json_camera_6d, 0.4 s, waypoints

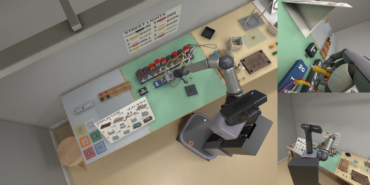R 224 -104 1604, -12 6 99, -93 33 -13, 1, tips 15 29 90, 16 47 91, 5 38 53, -8 36 47. Base. Camera 1687, -9 -27 -96
{"arm": {"position": [0.224, -0.104, 1.604], "rotation": [0.334, 0.942, -0.012, -0.935, 0.330, -0.131], "gripper": 0.001, "thumb": [0.015, 0.029, 0.090], "index": [0.016, 0.047, 0.091], "middle": [0.005, 0.038, 0.053], "ring": [-0.008, 0.036, 0.047]}, "base": [0.000, 0.000, 0.000]}

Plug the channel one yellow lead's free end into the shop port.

{"arm": {"position": [0.160, -0.164, 1.630], "rotation": [0.204, 0.873, 0.444, -0.931, 0.313, -0.187], "gripper": 0.000, "thumb": [0.019, 0.048, 0.079], "index": [0.020, 0.030, 0.079], "middle": [0.005, 0.038, 0.053], "ring": [-0.008, 0.036, 0.047]}, "base": [0.000, 0.000, 0.000]}
